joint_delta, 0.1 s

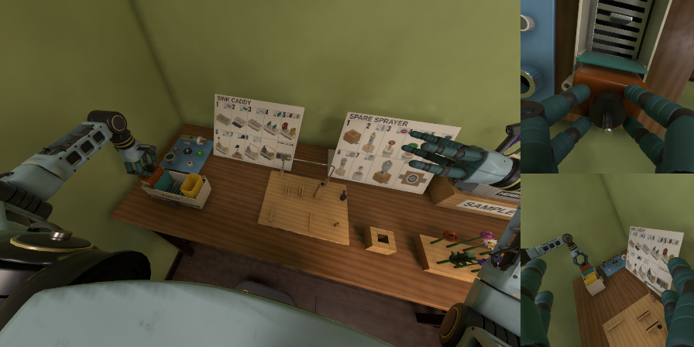R joints 16 28 22 103 -71 91 -118, 478 -248 421, 31 95 -7, 86 -31 -41, 112, tips 19 -66 131, 19 66 131, -19 66 131, -19 -66 131. L joints 18 71 -20 75 73 -85 3, 424 562 154, 0 0 -100, -98 -19 0, 32, tips 19 24 131, 19 -24 131, -19 -24 131, -19 24 131. Torso joints 865. Base. Camera 125 20 696, 58 15 -80, 25 -97 0

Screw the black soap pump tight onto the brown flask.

L493484526496480485864501i500500500m500500500r500500499 B500500500
